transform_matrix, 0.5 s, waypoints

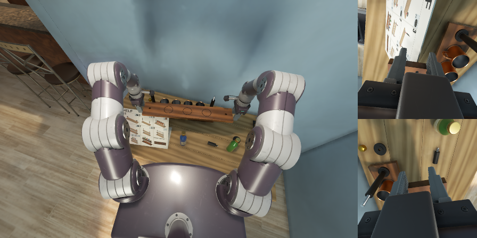R 504 -295 300, 0 -2 -100, -100 0 0, 41. L 505 293 301, 0 1 -100, 100 0 0, 40. Base. Camera 16 6 970, 54 5 -84, 9 -100 0
right matrix: -0.003 -1.000 -0.001 0.504 -1.000 0.003 -0.017 -0.295 0.017 0.001 -1.000 0.300; gripper: 0.041
left matrix: 0.002 1.000 0.003 0.505 1.000 -0.002 0.008 0.293 0.008 0.003 -1.000 0.301; gripper: 0.040
base: 0.000 0.000 0.000

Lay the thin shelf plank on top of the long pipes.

right matrix: -0.010 -1.000 -0.002 0.502 -1.000 0.010 -0.004 -0.289 0.004 0.002 -1.000 0.301; gripper: 0.040
left matrix: 0.005 1.000 0.004 0.504 1.000 -0.005 -0.005 0.287 -0.005 0.004 -1.000 0.302
base: 0.004 0.002 0.000
